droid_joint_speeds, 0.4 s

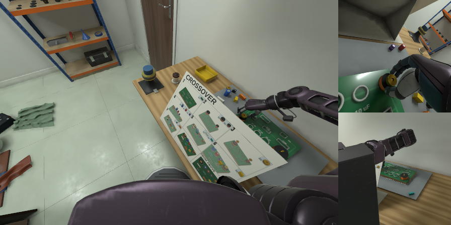R joints 94 76 -124 78 141 -55 -92, 424 -397 66, 0 0 -100, 38 93 0, 30, tips 12 18 104, 20 60 106, 5 61 105, -9 34 56, -18 33 50. Torso joints 664. Base. Camera 120 -4 571, 54 0 -84, 0 -100 0

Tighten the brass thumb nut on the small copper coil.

[-0.31, -0.11, 0.42, -0.23, -0.14, -0.41, -0.30, 0.63, 0.000, 0.000, 0.000, 0.000, 0.000, 0.000, 0.000, 0.000, 0.000, 0.000, 0.000, 0.000, 0.000, 0.000, 0.000, -0.002, 0.000, 0.000, 0.000]
